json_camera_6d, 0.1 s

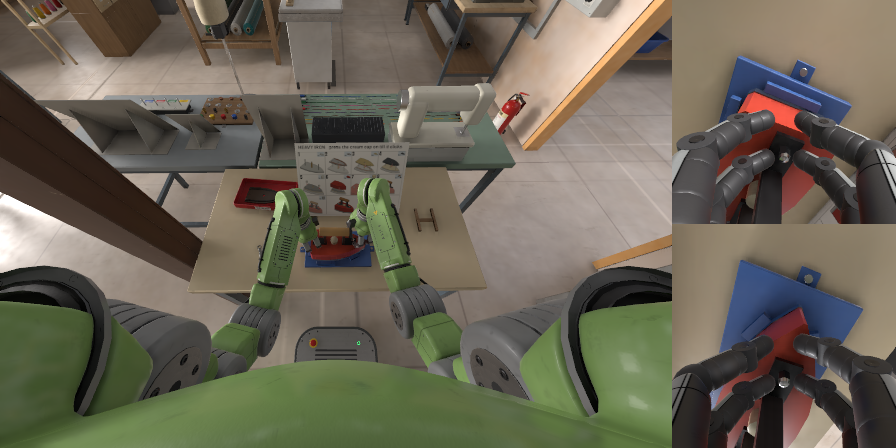R 78 51 821, -10 54 84, 39 80 -46, 15, tips 18 -15 146, 18 15 146, -18 16 146, -18 -16 146. L -89 62 813, 11 45 89, -39 -80 46, 15, tips 18 15 147, 18 -15 147, -18 -15 147, -18 16 146. Base. Head 0 60. Camera 827, 0 -50 -87
{"right": {"position": [0.078, 0.051, 0.821], "rotation": [0.916, -0.279, 0.288, 0.388, 0.796, -0.464], "gripper": 0.015, "thumb": [0.018, -0.015, 0.146], "index": [0.018, 0.015, 0.146], "middle": [-0.018, 0.016, 0.146], "ring": [-0.018, -0.016, 0.146]}, "left": {"position": [-0.089, 0.062, 0.813], "rotation": [-0.916, 0.392, -0.086, -0.386, -0.801, 0.457], "gripper": 0.015, "thumb": [0.018, 0.015, 0.147], "index": [0.018, -0.015, 0.147], "middle": [-0.018, -0.015, 0.147], "ring": [-0.018, 0.016, 0.146]}, "base": [0.000, 0.000, 0.000], "head": [0.001, 1.049]}

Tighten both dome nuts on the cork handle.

{"right": {"position": [0.073, 0.044, 0.825], "rotation": [0.655, -0.593, 0.469, 0.752, 0.570, -0.330], "gripper": 0.015, "thumb": [0.018, -0.015, 0.146], "index": [0.018, 0.015, 0.146], "middle": [-0.018, 0.015, 0.146], "ring": [-0.018, -0.015, 0.146]}, "left": {"position": [-0.084, 0.068, 0.811], "rotation": [-0.653, 0.709, -0.268, -0.754, -0.571, 0.326], "gripper": 0.015, "thumb": [0.018, 0.016, 0.147], "index": [0.018, -0.016, 0.147], "middle": [-0.018, -0.015, 0.147], "ring": [-0.018, 0.016, 0.147]}, "base": [0.000, 0.000, 0.000], "head": [0.001, 1.047]}
